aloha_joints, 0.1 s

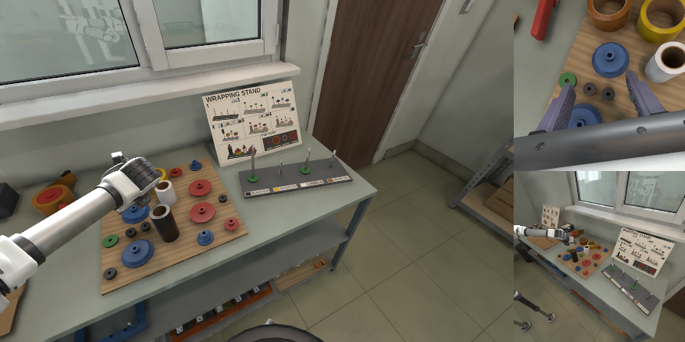R joints -105 99 97 116 126 74 92, 593 456 160, 25 59 -77, 93 -37 1, 64. Torso joints 580. Base. Camera 252 16 658, 72 15 -67, 20 -98 0
[-1.831, 1.724, 1.691, 2.030, 2.196, 1.300, 1.602, 0.58, 0.580, 0.000, 0.000, 0.000]

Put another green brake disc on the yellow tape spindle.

[-1.895, 1.687, 1.742, 1.985, 2.255, 1.260, 1.609, 0.58, 0.582, 0.000, 0.000, 0.000]
